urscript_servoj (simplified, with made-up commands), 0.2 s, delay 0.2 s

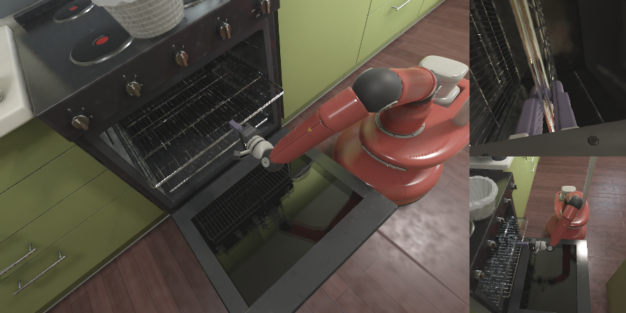R joints -1 51 -29 96 -89 64 56, 557 -398 581, -7 -100 0, 0 0 100, 13. Torso joints 167. Camera 838 149 1243, -23 -53 -81, -73 65 -21
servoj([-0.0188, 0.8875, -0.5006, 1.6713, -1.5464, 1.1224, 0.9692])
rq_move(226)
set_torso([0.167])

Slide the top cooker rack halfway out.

servoj([-0.0189, 0.8781, -0.4792, 1.6789, -1.5478, 1.1442, 0.9673])
rq_move(168)
